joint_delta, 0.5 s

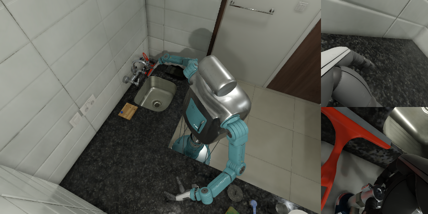R joints -44 39 54 65 -58 33 -41, 156 -810 150, 69 -72 3, 36 31 -88, 12, tips 17 28 107, 17 65 108, 6 46 63. L joints -5 27 17 101 74 -59 36, 443 307 162, 23 -89 -39, -88 -36 31, 96, tips 15 12 123, 21 -106 124, 4 -106 125. Torso joints 451. Base. Camera 586 450 1368, -23 -50 -84, -91 42 0

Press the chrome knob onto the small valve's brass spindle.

R503500500496501504496505t501496500i501504500m500500500
